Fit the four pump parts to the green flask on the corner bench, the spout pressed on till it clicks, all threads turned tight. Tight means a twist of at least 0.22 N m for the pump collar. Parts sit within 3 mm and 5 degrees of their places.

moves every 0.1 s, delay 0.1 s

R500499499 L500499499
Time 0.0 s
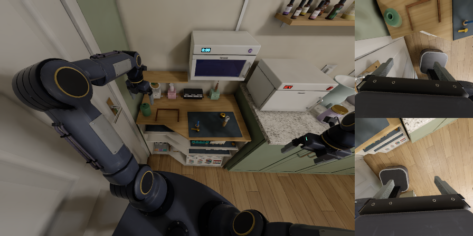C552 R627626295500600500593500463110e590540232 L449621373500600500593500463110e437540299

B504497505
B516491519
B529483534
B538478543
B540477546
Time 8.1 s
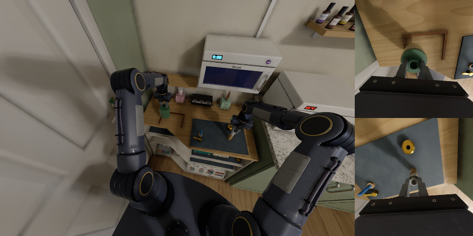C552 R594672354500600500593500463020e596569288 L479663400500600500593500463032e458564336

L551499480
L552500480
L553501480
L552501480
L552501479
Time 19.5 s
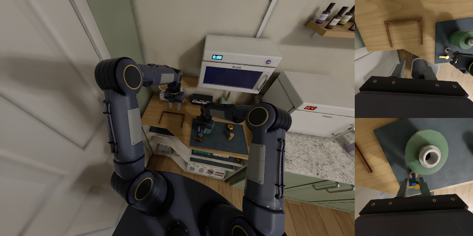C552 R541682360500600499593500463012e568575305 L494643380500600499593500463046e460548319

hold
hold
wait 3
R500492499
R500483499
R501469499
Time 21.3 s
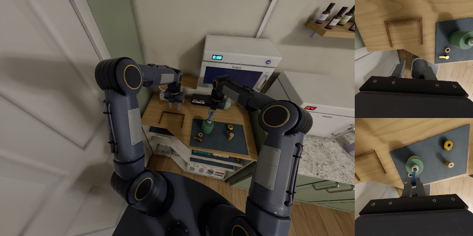C552 R553648372500600499593500463011e572569299 L494644380500600499593500463046e460548319

R502505500
R500504499
R500501499
hold
hold
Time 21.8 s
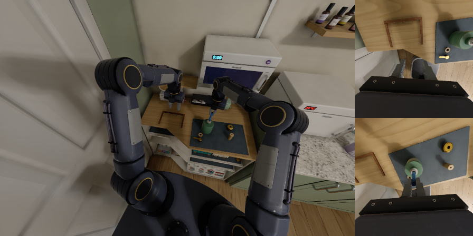C552 R554650373500600499593500463011e572569300 L494644380500600499593500463046e460548319

R500504498
R500510498
R500515498
R500517499
R500517499
R500515499
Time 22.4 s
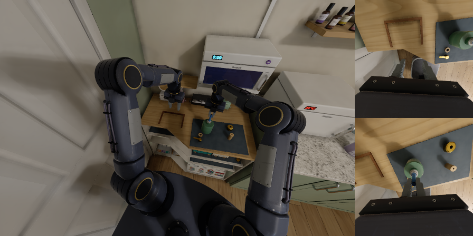C552 R554658373500600499593500463011e572572302 L494644380500600499593500463046e460548319

R500511499
R501507498
R501503498
R500501499
hold
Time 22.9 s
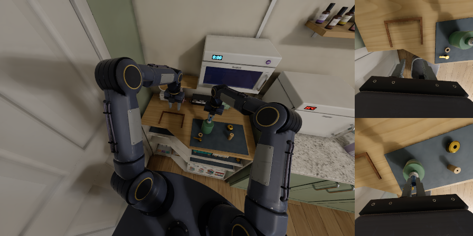C552 R554662373500600499593500463011e572574303 L494644380500600500593500463046e460548319

hold
R500499499
hold
hold
hold
R500499499500500500511
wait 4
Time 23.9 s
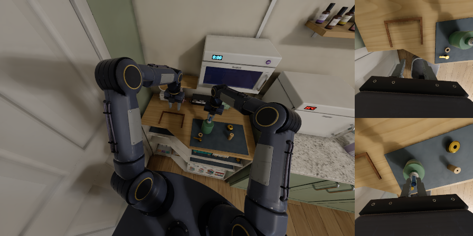C552 R554662373500600499593500463022e572574303 L494644380500600499593500463046e460548319

hold
R500497499500500500536
R500492498
R501485499501500500500
R502479502
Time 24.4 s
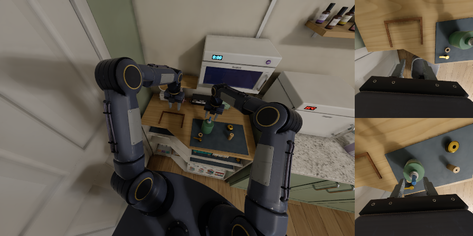C552 R554658373500600500593500463058e572572302 L494644380500600499593500463046e460548319

R506478505
R514483506
R524494504
R533508500
R539521497
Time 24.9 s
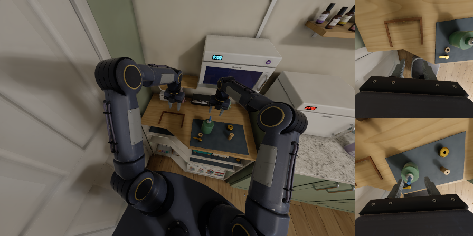C552 R566655375500600500593500463058e576573301 L494644380500600499593500463046e460548319

R539529494
R538533493
R537533493
R537534494
R535533495
